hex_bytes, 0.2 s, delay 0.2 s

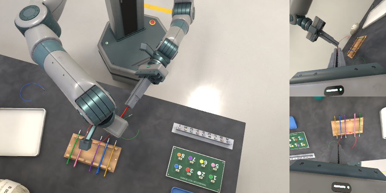R -112 752 164, 0 100 0, -85 0 52, 2. L -52 761 259, -53 0 -85, -58 74 36, 4. Camera 1775, 0 94 35, 100 0 0

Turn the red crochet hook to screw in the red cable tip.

800800800800800800FFF7F97F67FC8007FCD50FF3
